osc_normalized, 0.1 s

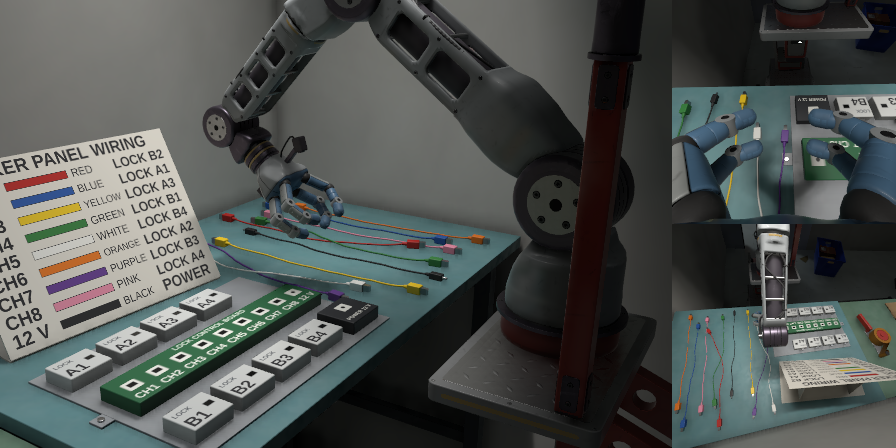R 717 -58 122, -79 0 -62, 0 100 1, 52, tips 18 -36 136, 18 32 131, -18 32 131, -18 -32 131. Base. Camera 50 986 533, 50 -81 -31, -85 -53 1

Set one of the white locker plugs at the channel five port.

[0.016, -0.111, -0.108, -0.006, 0.068, 0.008, 0.23, 0.000, 0.009, -0.017, 0.000, 0.000, 0.000, 0.000, 0.000, 0.000, 0.000, 0.000, 0.000, 0.000, 0.000, 0.000]
